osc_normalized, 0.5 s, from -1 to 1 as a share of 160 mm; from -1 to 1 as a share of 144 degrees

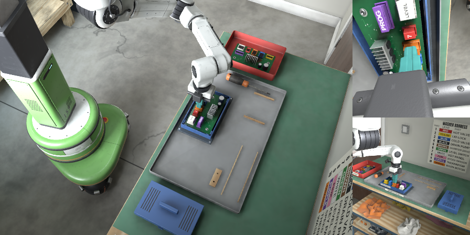R 684 -28 68, 0 0 -100, -98 21 0, 0. Base. Camera 770 -751 1187, -13 49 -86, 97 24 -1

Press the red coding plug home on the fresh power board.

[-0.052, -0.186, -0.050, 0.000, 0.000, 0.000, 0.99, 0.000, 0.000, 0.000]
